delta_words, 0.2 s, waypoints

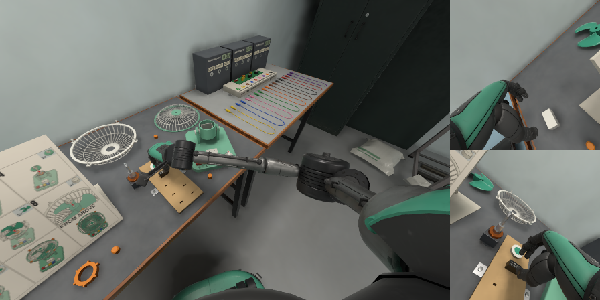R -213 463 354, -18 97 17, -72 -24 65, 23, tips 15 28 124, 24 66 126, 7 66 125, -10 40 66, -21 40 59. L -803 365 -71, 0 100 0, 66 0 -75, 62, tips 15 -8 124, 24 -86 126, 6 -85 125, -10 -40 66, -21 -40 59. Base. Camera 529, 2 72 69, 100 -3 0

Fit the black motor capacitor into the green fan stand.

R down 11 near 1 tipaway 0 close 1t500500500i500500499m500500500l500500500 L right 0 open 1t500500500i500500500m500500500r500500500l500500500 B500500500
